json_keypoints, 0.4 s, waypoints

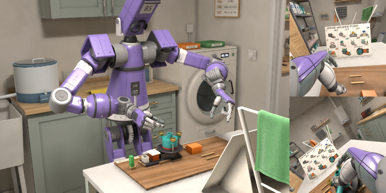R 397 -70 163, 56 75 -35, 80 -60 0, 20, tips 15 23 124, 15 71 125, 6 44 70, -10 41 63. L 483 194 164, 12 -45 -88, -97 -25 0, 45, tips 15 -6 125, 15 -88 126, 6 -44 74, -10 -40 66. Base. Camera 1665 -889 665, -84 49 -24, 51 86 -3
{"right": {"points": [329.6, -159.5, 204.3, 381.2, -57.5, 162.6, 413.2, -81.5, 162.6], "thumb": [14.9, 22.6, 123.8], "index": [15.5, 71.0, 125.3], "middle": [6.5, 44.2, 69.5], "ring": [-9.9, 40.5, 63.3]}, "left": {"points": [468.7, 248.6, 270.4, 451.3, 185.9, 164.4, 514.4, 202.1, 164.5], "thumb": [15.1, -5.8, 124.6], "index": [15.2, -88.0, 125.6], "middle": [6.4, -43.8, 74.2], "ring": [-9.9, -39.9, 66.2]}, "base": [0.0, 0.0, 0.000]}

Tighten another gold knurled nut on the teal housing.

{"right": {"points": [406.9, -181.9, 207.7, 408.3, -67.7, 166.1, 447.0, -74.8, 166.3], "thumb": [15.0, 22.9, 124.7], "middle": [6.5, 43.7, 74.6], "ring": [-9.8, 40.4, 65.2]}, "left": {"points": [468.7, 248.3, 270.7, 451.3, 185.6, 164.8, 514.4, 201.8, 164.8], "thumb": [14.8, -6.1, 124.5], "index": [15.2, -88.5, 125.5], "middle": [6.4, -43.8, 74.3], "ring": [-9.7, -40.2, 65.7]}}
